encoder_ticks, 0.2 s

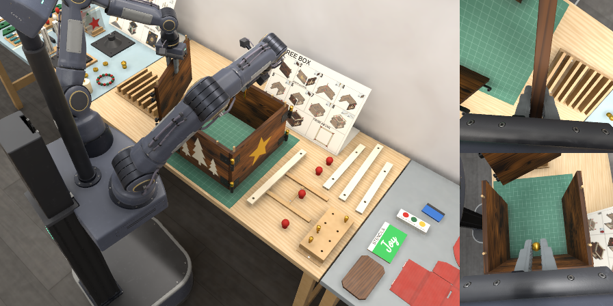R joints 10 33 21 68 -6 84 -88, 536 -168 366, -5 42 -91, 99 13 0, 13. L joints 11 31 26 94 -36 67 -119, 483 192 250, -1 0 -100, -52 86 0, 15. Torso joints 587. Base. Camera -237 -948 1313, 43 48 -77, 75 -66 1
2159,2422,2290,2818,1977,2998,1050,13,2175,2404,2344,3119,1637,2809,689,15,587,0,0,2048

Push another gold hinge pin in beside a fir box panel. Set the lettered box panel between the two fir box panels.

2158,2424,2289,2815,1977,3001,1051,0,2143,2451,2369,3115,1605,2801,612,0,587,0,0,2048
